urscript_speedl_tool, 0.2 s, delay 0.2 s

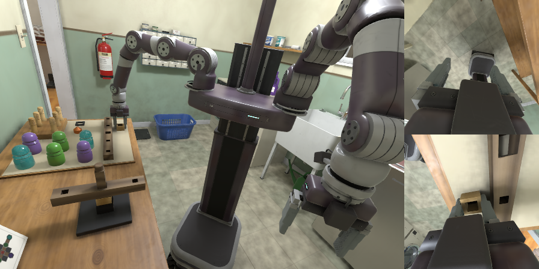R -403 519 986, 0 100 0, -92 0 -40, 41. L 266 312 237, 0 100 0, -93 0 36, 94. Base. Camera 1351, 7 45 89, 99 -15 0

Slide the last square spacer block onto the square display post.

speedl(in_tool([0.005, -0.002, -0.009, 0.02, 0.01, 0.00]), a=5) # right
rq_move(252) # right
speedl(in_tool([0.000, 0.000, 0.000, 0.00, 0.00, 0.00]), a=5) # left
rq_move(0) # left
set_base([0.000, 0.000, 0.00])
